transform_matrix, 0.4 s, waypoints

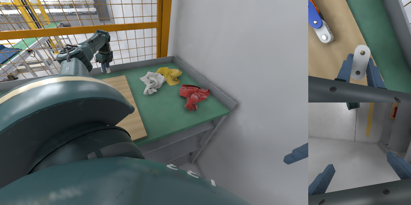R 394 -134 178, 0 0 -100, 0 100 0, 110. L 276 808 98, -13 21 -97, 85 53 0, 27. Base. Head 50 44. Camera 82 63 458, 46 55 -69, 77 -64 0
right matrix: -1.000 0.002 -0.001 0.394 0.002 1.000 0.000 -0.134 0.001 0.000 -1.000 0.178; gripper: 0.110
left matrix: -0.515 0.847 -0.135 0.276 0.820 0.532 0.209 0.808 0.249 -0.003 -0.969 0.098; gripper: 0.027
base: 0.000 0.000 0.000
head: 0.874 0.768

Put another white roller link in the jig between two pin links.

right matrix: -1.000 0.002 -0.002 0.394 0.002 1.000 0.000 -0.134 0.002 0.000 -1.000 0.177
left matrix: -0.515 0.846 -0.137 0.276 0.820 0.533 0.209 0.808 0.249 -0.005 -0.968 0.124; gripper: 0.000
